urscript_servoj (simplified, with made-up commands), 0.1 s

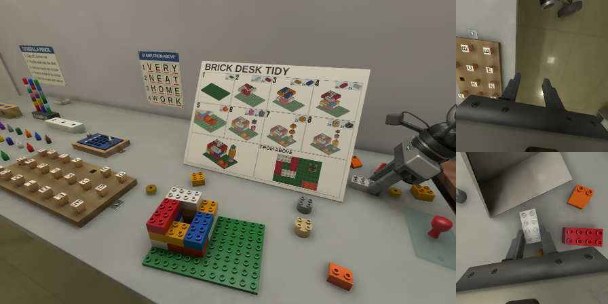R joints 81 66 -74 82 -77 77 -42, 521 -351 23, 25 38 -89, 83 -55 0, 30. L joints 128 81 -103 112 -75 110 -86, 340 380 122, 0 0 -100, -87 50 0, 44. Torso joints 218. Base. Head 0 30. Camera 130 0 336, 87 0 -50, 0 -100 0
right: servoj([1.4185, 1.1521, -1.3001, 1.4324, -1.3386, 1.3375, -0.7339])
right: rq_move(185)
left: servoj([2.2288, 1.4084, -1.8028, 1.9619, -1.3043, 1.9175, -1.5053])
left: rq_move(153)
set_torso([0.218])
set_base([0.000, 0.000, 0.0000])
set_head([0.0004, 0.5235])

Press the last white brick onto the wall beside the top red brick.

right: servoj([1.4250, 1.1515, -1.2973, 1.4320, -1.3381, 1.3459, -0.7310])
right: rq_move(255)
set_base([0.000, 0.000, -0.0003])
set_head([-0.0021, 0.5230])
